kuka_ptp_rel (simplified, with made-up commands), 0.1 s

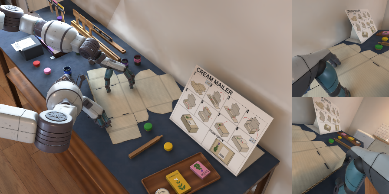R joints 100 30 -111 107 40 -99 148, 676 -113 19, 18 0 -98, 51 -85 10, 33, tips 23 22 137, 24 94 138, 8 55 93. L joints 80 39 -75 85 54 -38 49, 834 84 25, -1 -37 -93, -99 16 -6, 98, tips 24 1 153, 30 -118 155, 7 -118 154. Torso joints 489. Base. Camera 502 -1241 1324, 24 66 -71, 94 -34 0

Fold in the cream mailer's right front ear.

R: PTP_REL {A1 1.55, A2 0.57, A3 -2.05, A4 0.84, A5 -2.81, A6 3.91, A7 -4.91}
R: GRIP(29.1)
R: SET_thumb({thumb_x 0.0, thumb_y 2.0, thumb_z 1.0})
R: SET_index({index_x 0.0, index_y -3.0, index_z 0.1})
R: SET_middle({middle_x 0.0, middle_y 0.1, middle_z -1.6})
L: PTP_REL {A1 -0.06, A2 -0.02, A3 -0.02, A4 -0.02, A5 -0.03, A6 0.03, A7 0.02}
L: GRIP(98.9)
